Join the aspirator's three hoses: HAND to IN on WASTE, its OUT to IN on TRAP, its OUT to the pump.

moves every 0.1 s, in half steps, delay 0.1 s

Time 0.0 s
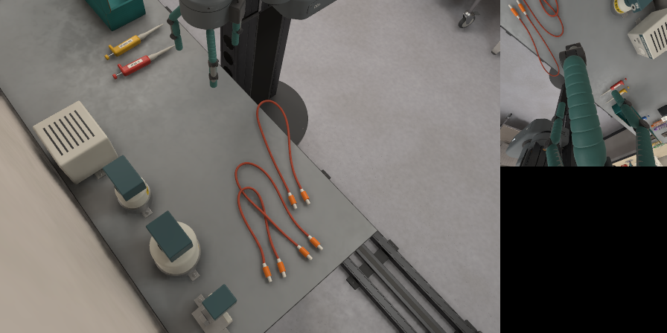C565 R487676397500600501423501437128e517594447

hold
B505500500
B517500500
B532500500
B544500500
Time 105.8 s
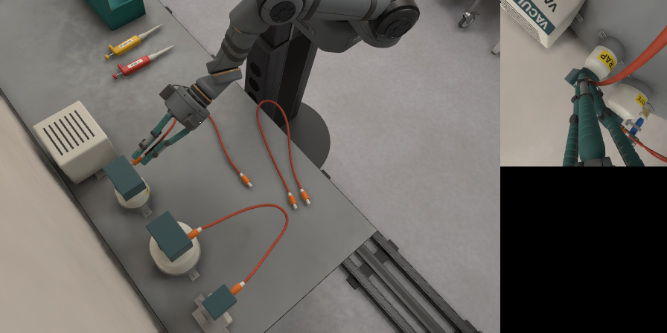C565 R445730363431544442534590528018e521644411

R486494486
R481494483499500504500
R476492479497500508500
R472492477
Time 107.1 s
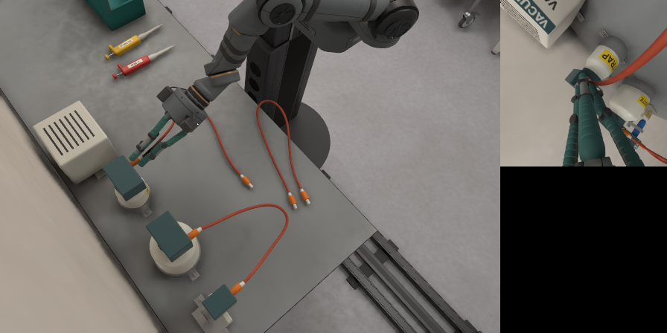C565 R443730362431545443535589528018e520644410

hold
hold
hold
hold
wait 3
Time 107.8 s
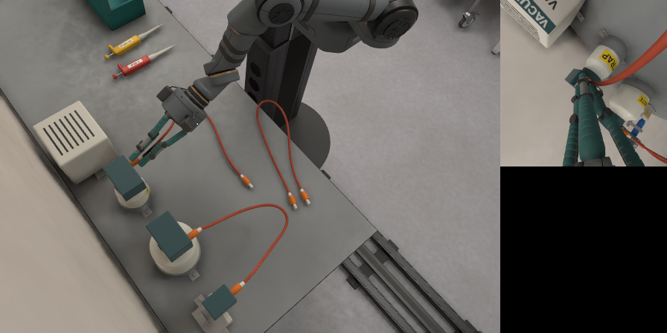C565 R443730362431544442534590528018e520644411

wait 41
R502500501500500500514
R502496501
R514484509
R527470520500498500500
R548472526500486500500
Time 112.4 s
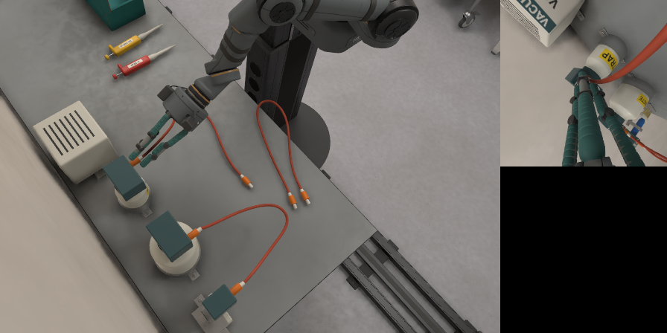C565 R445728362431544442534590528030e521642411

R561482526500474500500
R562496522499466502500
R559506514499462502500
R554514510498462499500
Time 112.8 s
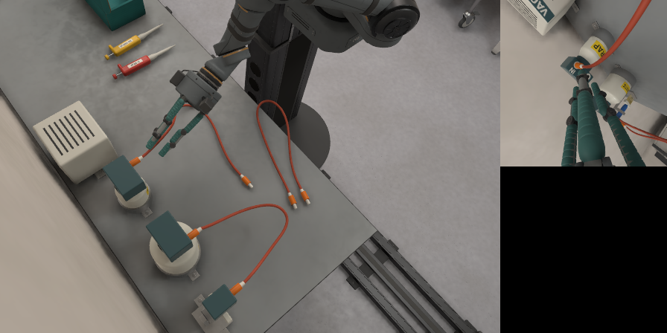C565 R456724368441544432528590533033e522636420

R550516509498460499500
R547518510497460501500e475526542
R545518510497460501500e470528536
R546516508498460499500e467524528
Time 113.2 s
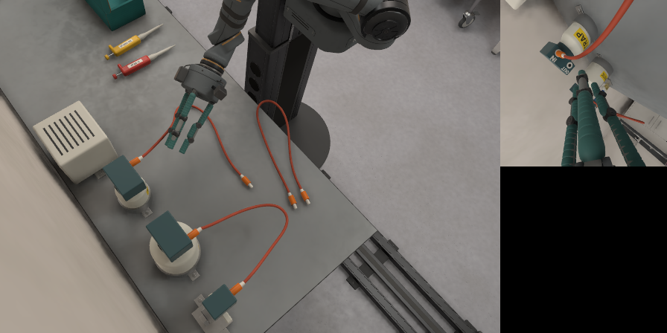C565 R467726370462542418517591538032e517640430

R542516506498462499500
R542516506498462499500
R542514508498462499500
R542516508498462499500
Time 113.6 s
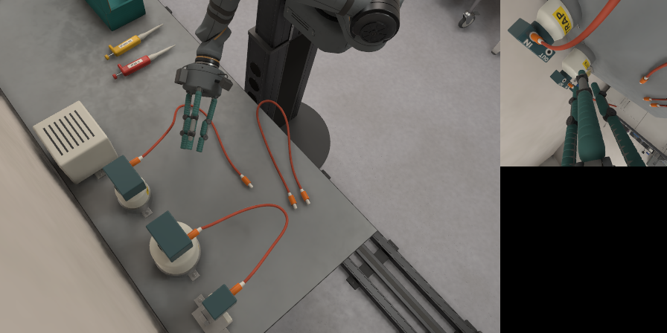C565 R477729371487540409505592540033e510645435

R542516508498462499500
R542516506498462499500
R542516506498462499500
R542518506498462499500
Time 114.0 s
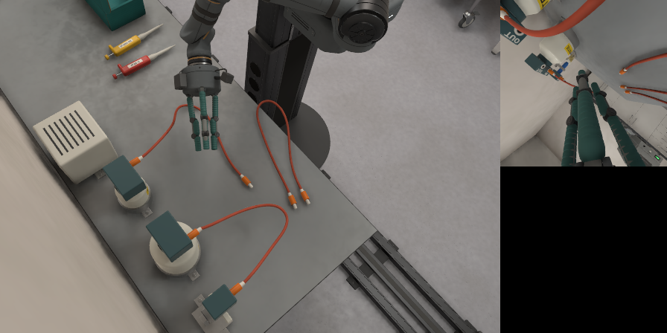C565 R486733373514539409494592538033e502651436

R543522505498462499500e475536487
R543528505498464499500
R544536503498464499500
R538546501498462499500
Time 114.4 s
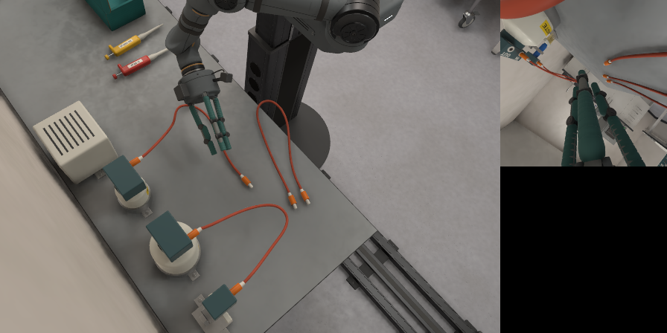C565 R496738375540537416484593533032e496659433

R533556497498464499500
R523558495500478500500
R513554494500492500500e500552489
R506540494
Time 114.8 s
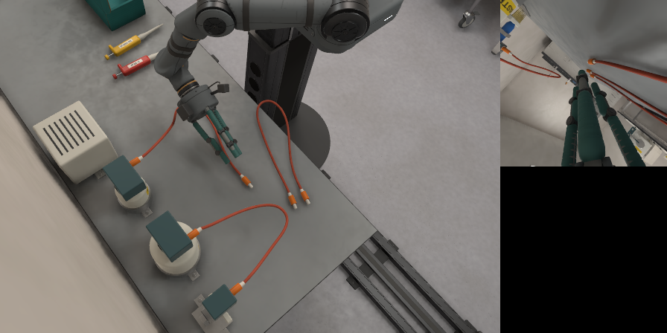C565 R503749374559535428478594527033e490672427

R503526497
R499514497
hold
hold
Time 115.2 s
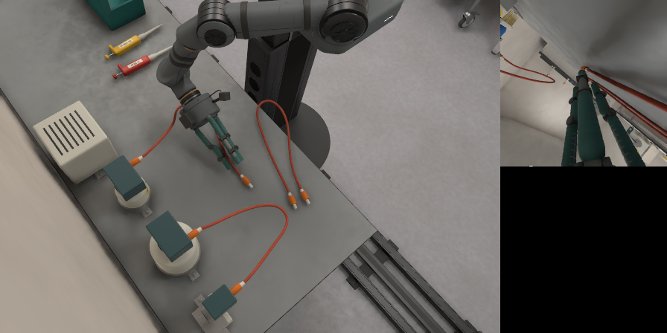C565 R504755373560535428478594527033e490679426

hold
R509504486
R518510472
R527516461499500497500
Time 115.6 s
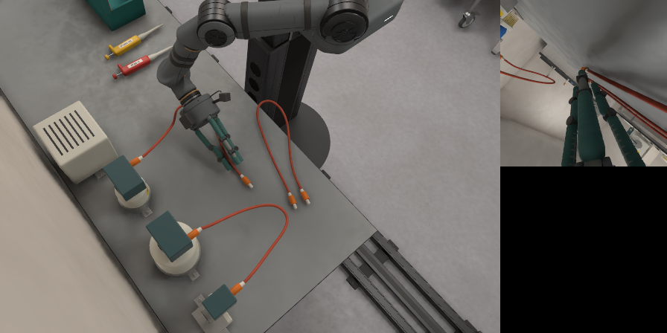C565 R505756372560535428477594527033e490679425

R527520461499500497496
R518522472
R510518484
R506512494
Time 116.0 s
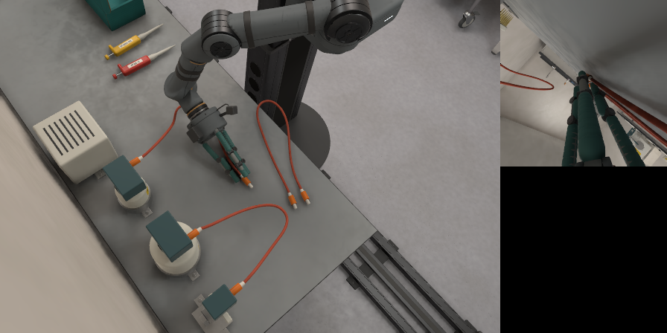C565 R510760365560534428479594526029e492682420

hold
R501506496500502500472
hold
hold
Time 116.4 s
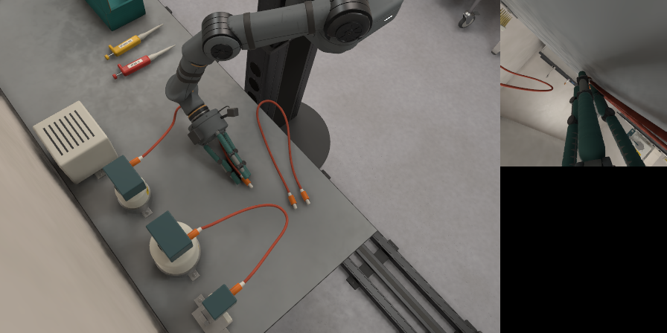C565 R511761365560533428479594526025e493683420

hold
R501502498
hold
hold
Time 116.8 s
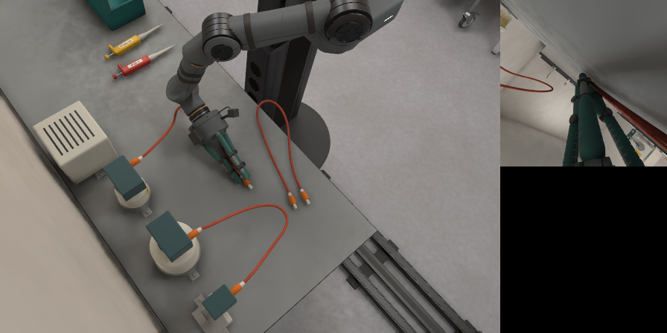C565 R511761364560533427479594526019e493683420

hold
hold
hold
hold
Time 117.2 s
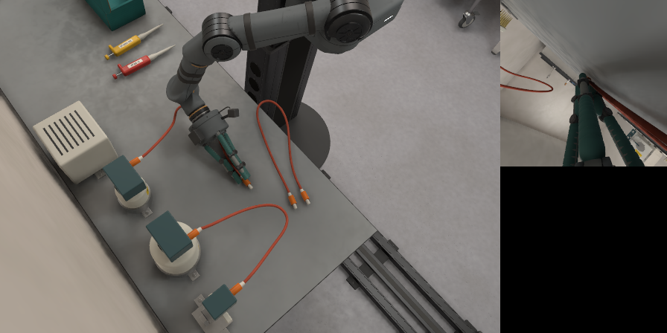C565 R511761364560533427479594526018e493683420

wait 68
R500482500502504501500e512482502
R499464497502508501500
R496452492499520502500
R491452488500530500500
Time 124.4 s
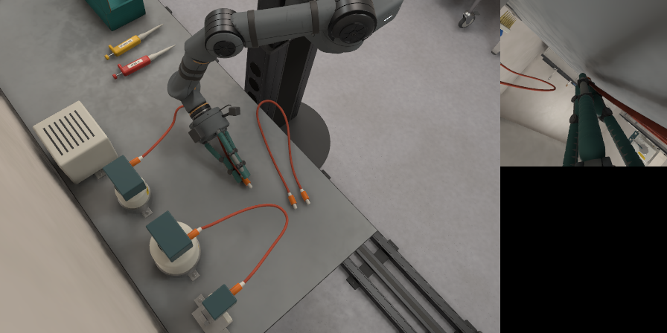C565 R511757364557535426479594528018e495679420

R488456485500534500500
R487462483500536500500
R487466483498536499500
R485468482498536499500
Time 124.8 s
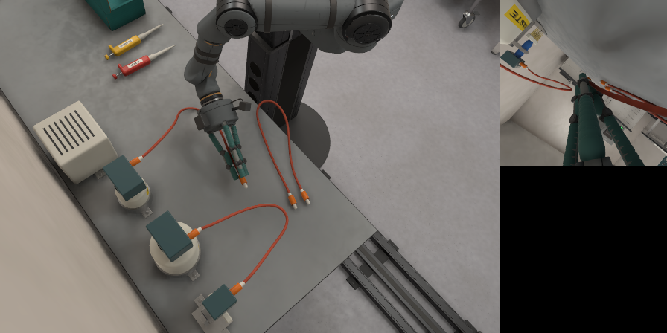C565 R508748360536536414486593533018e502666424

R486470480500534500500
R486472478501536498500e546462495
R486474480501536498500
R486474480500536500500
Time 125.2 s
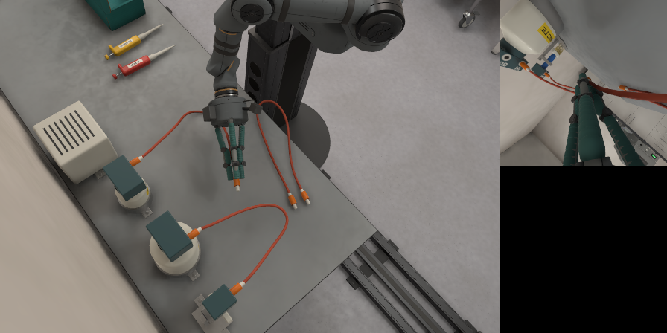C565 R505741356511536407496593536018e511657425

R484476479500536500500
R484478479500536500500
R485476478500536500500
R485474478500536500500
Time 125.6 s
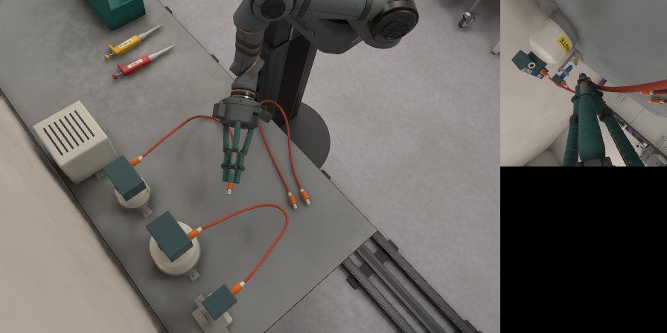C565 R502736352486537408506593536018e520650421

R485474478500536500500
R483474477500538500500
R483476477500538500500
R481474474500538500500
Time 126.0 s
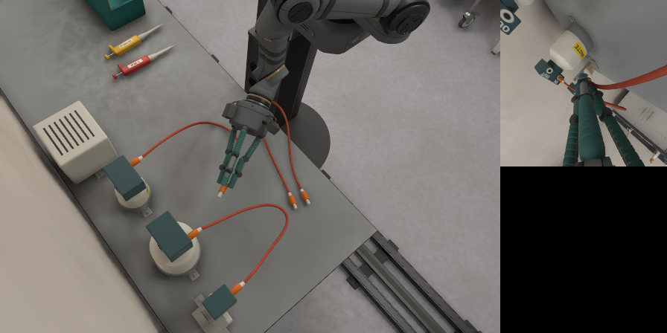C565 R498731347462538416516593534018e531644411

R480472472500536500500
R476472470501536498500
R470470464500538500500
R466470458500534500500
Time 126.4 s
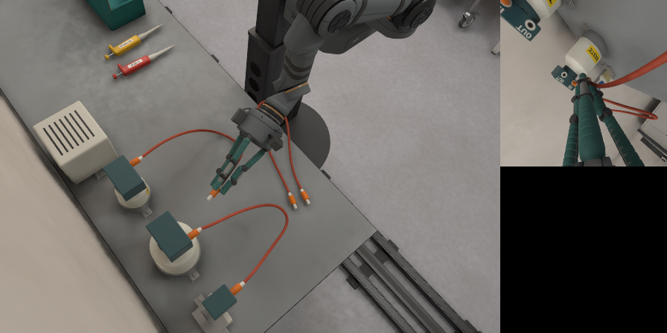C565 R493725342441539429525592529018e545638399

R463476459500522500500
R460482463498508499500
R465492473
R478498484
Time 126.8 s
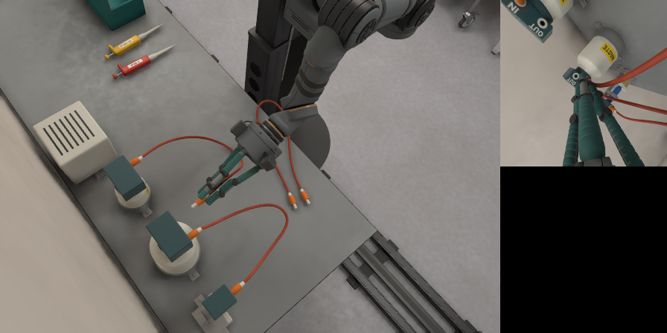C565 R486720334430539440530592525018e551635391

R493498491
hold
hold
hold
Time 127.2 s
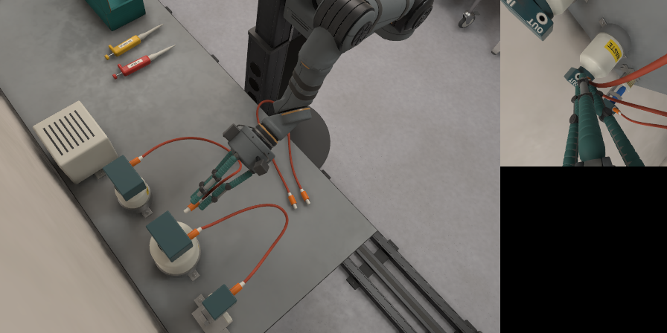C565 R483720331430539440530592524018e550636390

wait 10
R488498485
R476498472
R475500474503500499500
R482498485
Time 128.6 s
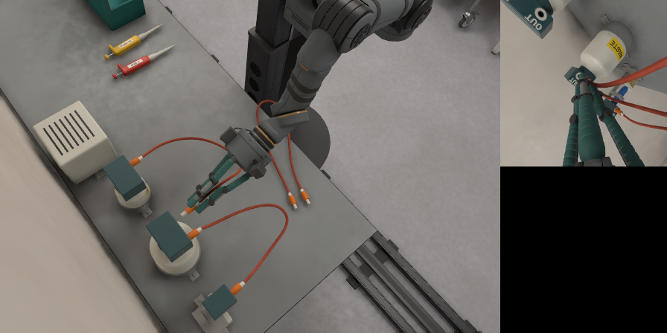C565 R480720328430539440530592524018e549637388

R488496492
R490498492
R490500492
R490500492
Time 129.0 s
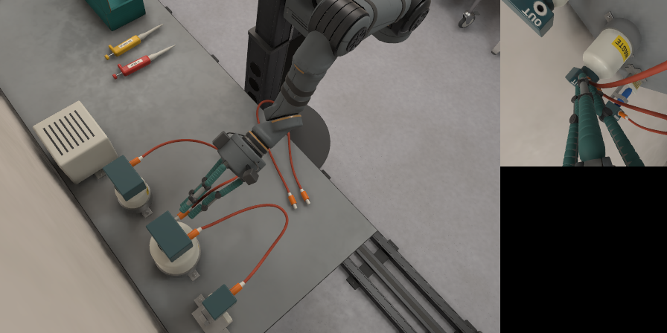C565 R477720326430539440530592525018e547637387

hold
hold
hold
hold
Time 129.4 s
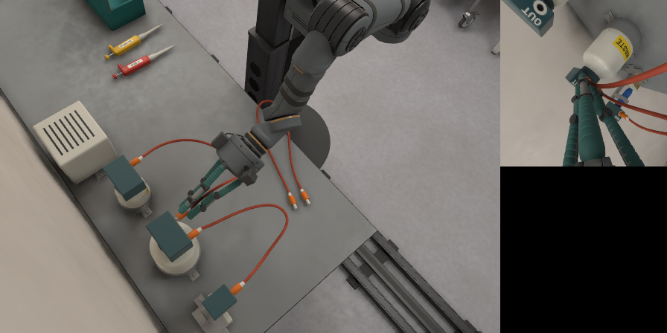C565 R477720325430540440530592526018e547637387

hold
hold
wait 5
R488498492497504501500
R483496488497506503500
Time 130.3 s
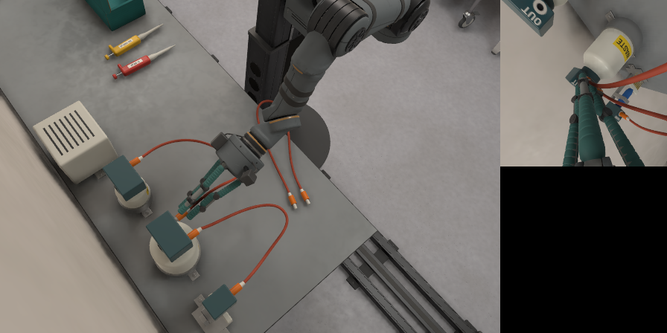C565 R476720325430540441531592525018e547637387

R476494483496504505500
R471492481
R465490479495500507500
R462490476
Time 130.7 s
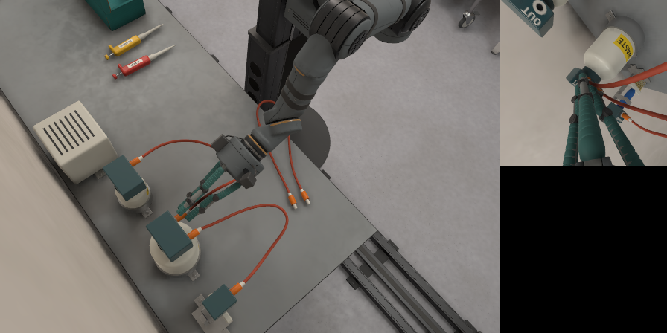C565 R476720324429540442531592524018e547638385

hold
hold
hold
R482494490496500505500
R495498496499500502500
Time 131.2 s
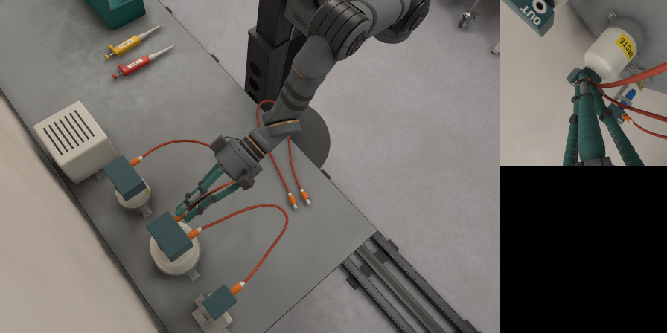C565 R475720324429539442531592524018e547638385

R500500500500500500500
R503502503
hold
hold
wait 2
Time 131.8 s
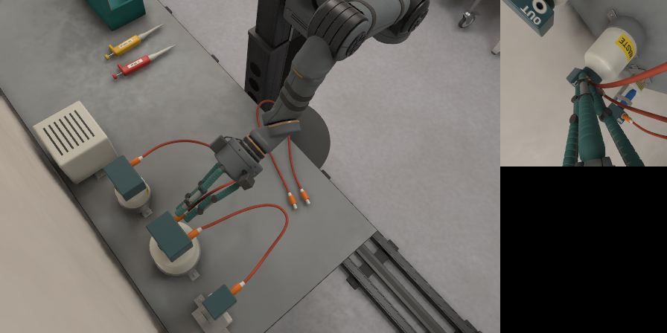C565 R475720324429539442531592524018e547638385

R505502504
hold
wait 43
R502500501501500498514
R502498501
